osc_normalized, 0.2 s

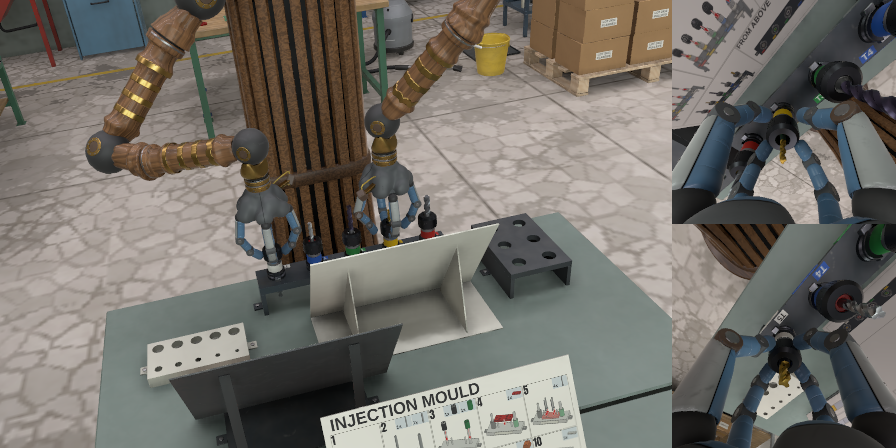R 416 -201 982, 0 2 -100, 100 -7 0, 42, tips 0 -30 178, 32 -1 178, 1 31 178, -30 1 177. L 414 99 983, 0 0 -100, -2 -100 0, 56, tips 0 38 179, 38 0 179, 0 -38 178, -37 0 178. Base. Camera 1786 -268 1884, -84 14 -53, 23 97 -10

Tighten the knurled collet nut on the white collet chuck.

[0.000, 0.004, 0.000, -0.004, 0.010, -0.667, 0.72, 0.000, 0.000, 0.000, 0.000, 0.000, 0.000, 0.000, 0.000, 0.000, 0.000, 0.000, 0.000, -0.002, -0.001, 0.000, 0.000, 0.001, 0.637, 0.40, 0.000, 0.000, 0.000, 0.000, 0.000, 0.000, 0.000, 0.000, 0.000, 0.000, 0.000, 0.000, 0.000, 0.000, 0.000]
